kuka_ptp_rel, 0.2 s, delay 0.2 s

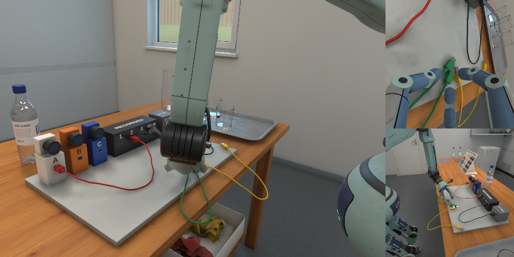R joints -28 54 115 89 -57 53, 446 33 65, 43 -69 -58, -57 -71 41, 30, tips 0 -23 147, 20 11 147, -20 12 146. Torso joints 291. Base. Camera 95 548 389, 52 -78 -34, -82 -56 5

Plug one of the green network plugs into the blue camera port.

PTP_REL {A1 0.62, A2 2.14, A3 -1.27, A4 -2.15, A5 0.15, A6 1.01}
GRIP(29.5)
